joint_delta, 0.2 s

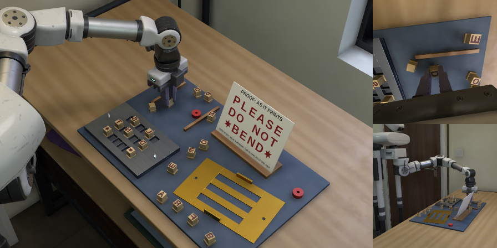R joints -48 101 105 91 78 75 -126, 792 38 33, 0 0 -100, 100 -8 0, 16. Torso joints 599. Base. Camera -46 -636 1036, 56 41 -72, 59 -81 0

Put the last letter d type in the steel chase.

R498508493501492507501484 B500500500
